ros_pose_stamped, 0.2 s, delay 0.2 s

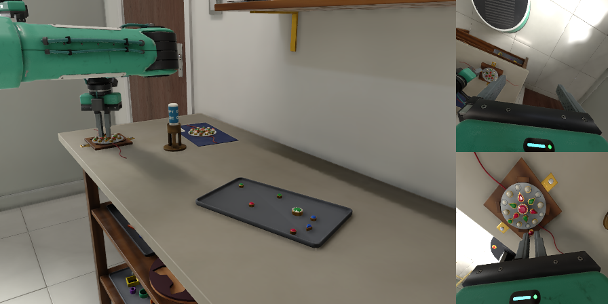R 539 111 849, 0 -1 -100, 69 -72 1, 11. L 427 392 1111, 0 0 -100, 0 100 0, 110. Base. Camera -57 -948 1174, 70 64 -32, 67 -74 0
right_pose: {position: {x: 0.5388, y: 0.1115, z: 0.8488}, orientation: {x: 0.928, y: 0.372, z: -0.002, w: 0.004}}
right_gripper: {position: 0.0111}
left_pose: {position: {x: 0.4265, y: 0.3922, z: 1.1113}, orientation: {x: 0.001, y: -1.000, z: 0.001, w: 0.001}}
left_gripper: {position: 0.1100}
base: {forward: 0.0000, left: 0.0000, turn_left: 0.000}

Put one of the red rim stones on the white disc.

right_pose: {position: {x: 0.5376, y: 0.1207, z: 0.8372}, orientation: {x: 0.921, y: 0.389, z: 0.001, w: 0.003}}
right_gripper: {position: 0.0093}
left_pose: {position: {x: 0.4266, y: 0.3912, z: 1.1116}, orientation: {x: 0.001, y: -1.000, z: 0.000, w: 0.000}}
base: {forward: 0.0001, left: -0.0002, turn_left: 0.000}
